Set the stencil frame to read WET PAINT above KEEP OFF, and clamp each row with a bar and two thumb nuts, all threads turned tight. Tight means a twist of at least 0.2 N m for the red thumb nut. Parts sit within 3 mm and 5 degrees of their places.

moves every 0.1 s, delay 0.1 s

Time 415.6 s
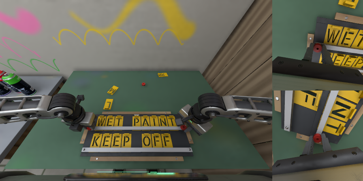C549 R559617288500600500457500591024e623542262 L443617287500600500598500482025e378542263 E500550

R500500500500561500500 L499500500500560500500
R500500501500561500500 L499500500500560500500
R500500501500561500500e500502499 L499500500500560500500
R500500501500561500500 L499500500500560500500
R500500501500561500500 L499500500500559500500e502494504
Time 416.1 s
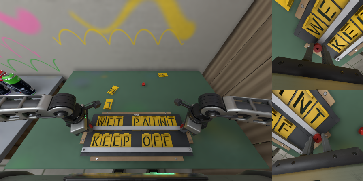C549 R559617288500600500554500584024e623544260 L443617287500600500539500408025e378539265 E500550

R500500501500561500500 L499500500501559500500
R500500501500561500500 L499500500501560500500
R500500501500561500500 L499500500500560500500
R500500501500561500500e500502500 L499500500500560501500e503493504
R500500501500561500500 L499500500500560501500
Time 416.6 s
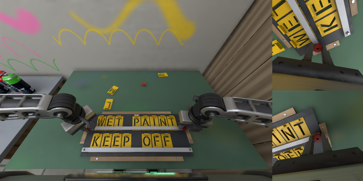C549 R559617287500600500597500478024e623546259 L443617287501600500428500431025e378537266 E500550

R500500501500561500500 L499500500500560500500
R500500500500561500500 L499500500500560500500
R500500500500561500500 L499500500500560501500e501492505
R500500501500557500500 L500500501500559500500
R500500501500536500500 L500500501500559500500
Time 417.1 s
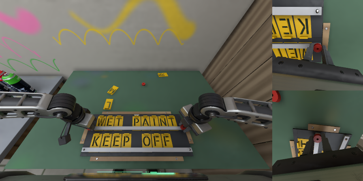C549 R559617288500600500533500406024e623548258 L442617287500600500402500522025e379533268 E500550

R500500501500514500500 L500500500500556500500
L500500500500536500500
hold
L500500500501502500500
hold
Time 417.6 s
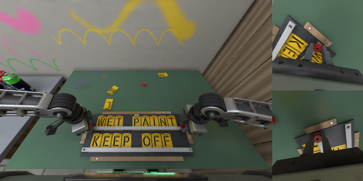C549 R559617288500600500490500401024e623548257 L442617287500600500453500588025e380532269 E500550

hold
R500500501500499500511 L500500500500500500510
L500500500500500500509
hold
hold
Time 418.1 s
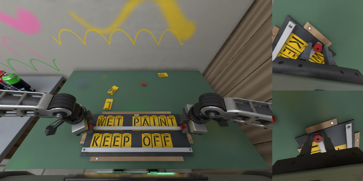C549 R559617288500600500490500400035e623548257 L442617287500600500453500588034e380532269 E500550

R500500499500496499500 L500500500500496500500
R500500499500477499500e500496504 L500500500500476500500e501500501
R499500500500455500500 L500500500500454500500
R500500500500444500500 L500500500500443500500
R500500500500442500500 L499500500500440500500
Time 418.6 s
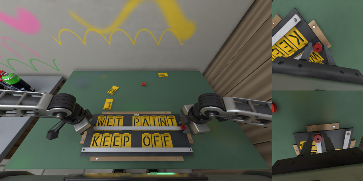C549 R559617288500600500513500401035e623547259 L442617287500600500434500575034e379532269 E500550

R500500500500442500500 L500500500500440500500
R500500500500442500500 L500500500500440500500e500505498
R500500500500442500500 L500500500500440500500
R500500500500443500500 L500500501500440500500
R500500500500443500500e500494504 L500500500500440500500e499504497
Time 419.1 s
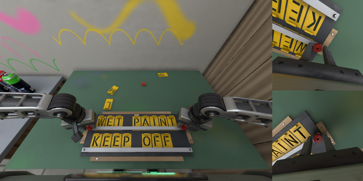C549 R559617288500600500596500473035e623546259 L442617287500600500406500465034e379535267 E500550

R500500500500442500500 L500500500500440500500
R500500500500442500500 L500500500500441500500
R500500500500442500500 L500501500500441500500
R500500500500442500500 L500500500501440500500e499504497
R500500500500442500500 L500500500501440500500
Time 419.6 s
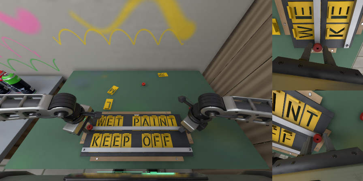C549 R559617288500600500578500563035e623544261 L442617287500600499477499403034e378538265 E500550

R500500500500442500500 L500500500500440499500
R500500500500442500500e500494503 L500500500500440499500e500502498
R500500500500442500500 L500500500500441500500
R500500500500442500500 L501500500500441500500
R500500499500442500500 L500500499500440500500
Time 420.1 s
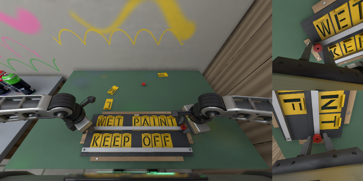C549 R559617288500600500472500596035e623542262 L442617287500600500583500444034e378540264 E500550

R500500500500442500500 L500500500500440500500
R500500500500443500500 L500500500500440500500
R500500500500443500500e499494505 L500500500500440500500e501502499
R500500500500442500500 L500500500500441500500
R500500500500442499500 L500500500500441500500
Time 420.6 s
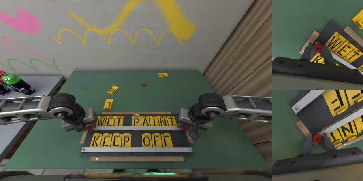C549 R559617288500600500406500533035e623540263 L442617287500600500592500538034e378543262 E500550

R500500500500442500500 L500500500500440500500
R500500500500446500466 L500500500500444500466
R500500500500466500500 L500500500500465500500e500500500
R500500500500487500500 L499500500500487500500
hold
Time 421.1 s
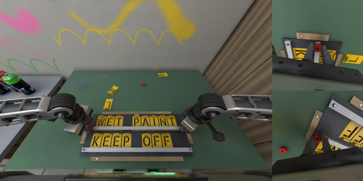C549 R559617288500600500423500436024e623538264 L442617287500600500512500599025e377545261 E500550

R500500501500504500500 L500500500500504500500
R500500501500524500500 L500500500500525500500
R500500500500546500500 L500500500500547500500
R500500500500557500500e500502499 L500500500500558500500
R500500500500558500500 L500500500500560500500
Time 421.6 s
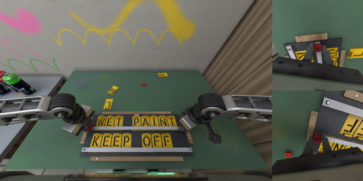C549 R559617288500600500412500453024e623539263 L443617287500600500533500594025e377544261 E500550

R500500501500558500500 L499500500500561501500e500494504
R500500501500559500500 L499500500500561501500
R500500500500559500500 L500500500500561500500
R500500500500559500500 L500500500500561500500
R500500500500558500500 L500500500500561500500e501494504
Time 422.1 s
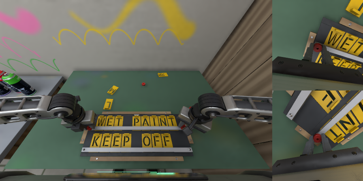C549 R559617288500600500417500555024e623541262 L442617287500600500599500513025e378542263 E500550

R500500501500558500500 L500500500500561500500
R500500501500559500500 L499500500500561500500
R500500501500559500500e500501500 L499500500500561500500
R500500501500559500500 L500500500500560500500
R500500501500559500500 L500500500500560500500e501494504
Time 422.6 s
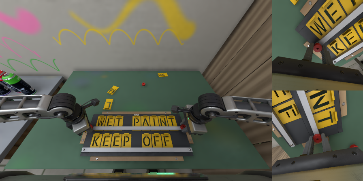C549 R559617288500600500520500598024e623543261 L442617287500600500545500411025e378540264 E500550

R500500501500559500500 L500500500500561500500
R500500501500558500500 L500500500501561500500
R500500501500558500500 L499500500501561500500
R500500501500559500500 L499500500500561500500e501492504
R500500501500559500500 L500500500500561500500
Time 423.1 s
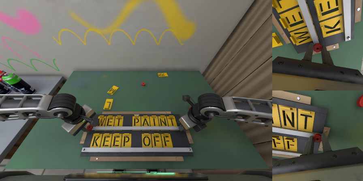C549 R559618288500600500595500530024e623545260 L442617287500600500440500420025e378537266 E500550

R500500501500559500500 L500500500500561501500
R500500501500559500500e500502499 L500500500500561501500
R500500501500556500500 L499500500500558500500
R500500501500536500500 L499500500500537500500
R500500501500514500500 L500500500500514500500
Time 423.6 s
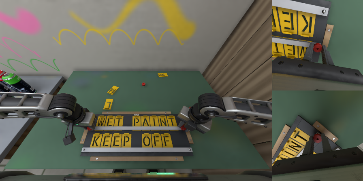C549 R559618288500600500573500432024e623547259 L442617287500600500401500516025e379534268 E500550

hold
hold
L500500500500523500500e502494504
L500500500500543501500
L500500501500534500500
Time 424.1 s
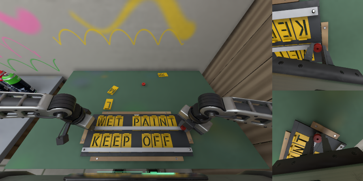C549 R559618288500600500565500424024e623547259 L442618287500600500408500540024e379533268 E500550

hold
L500500501500503500500
hold
R500500501501502500500
R500500501501510500500
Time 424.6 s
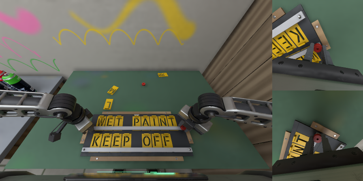C549 R559618288500600500565500424024e623547259 L442618287500600500424500564023e380532269 E500550

R500500501500516500500
R500500500500513500500
R500500500500506500513 L500500501500500500514
hold
hold
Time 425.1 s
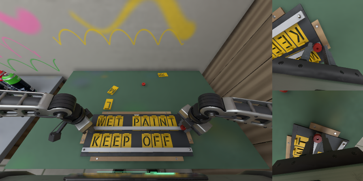C549 R559618288500600500552500415025e623547259 L442617287500600500424500565034e380532269 E500550

R500500500500501500500
R500499500
R500495500 L500495499
R501490501 L501490501500499500500
R508485507 L507486508500492501500
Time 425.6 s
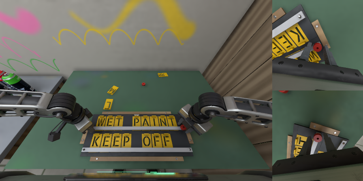C549 R559616288500600500551500414037e623547258 L442616287500600500424500565037e379532269 E500550

R517483514 L516485518498482501500
R527484523 L526488529496470502500
R534486529 L534491537495461502500
R537486532 L540493543495455501500
R537487531 L542494545494452500503e539501537
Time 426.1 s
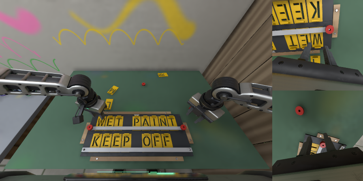C549 R571608298500600500551500414037e626541254 L455610301499600494402500521037e389530282 E500550

R530489526 L544495546494450499500
R522492518 L545495548495450498500
R511496510 L545498548495450497500
L545500549496450496500
R500500500 L545501550497450495500
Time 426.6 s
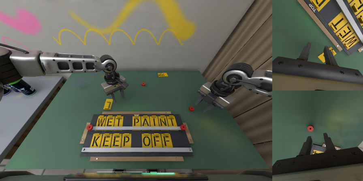C549 R583604308500600500551500414037e627538252 L476608323509599486418500442040e410533298 E500550

L545502551498450494500
L545504552499450494500e541509511
L544506552500450494500e544507509
L541507550501453494500e545507506
L536508546502457495500
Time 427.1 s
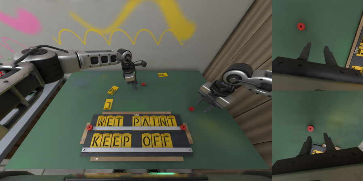C549 R583604308500600500551500414037e627538252 L503609353528596501505499400040e432539305 E500550

L528511538503465496500
L519514527503475497500
L509511515502486499500
hold
hold
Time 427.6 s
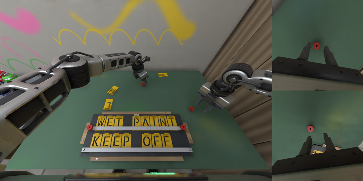C549 R583604308500600500551500414037e627538252 L514614367530594516551499414040e452543305 E500550

hold
hold
hold
L500507500
L500514500
L500515500
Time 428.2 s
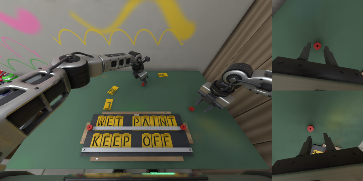C549 R583604308500600500551500414037e627538252 L514615367529594517550500414040e452544305 E500550

L500511501
L500508500
L500505500500500500460
L500503500
hold
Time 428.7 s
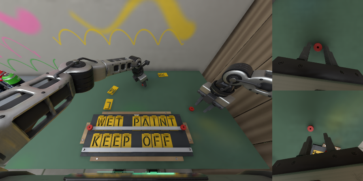C549 R583604308500600500551500414037e627538252 L514621367529594517550500414040e455547304 E500550

hold
L500500500
L500498500
L500493500
L500480500
L498469499500501500500
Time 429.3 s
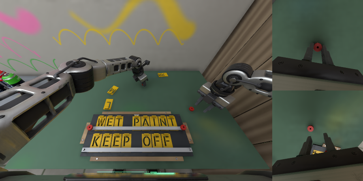C549 R583604308500600500551500414037e627538252 L514620367529594517550500414025e455547304 E500550

L493470490500506500500
L486479479500512500500
L478487466500520499500
L471492455500526499500
L466494448499530500500
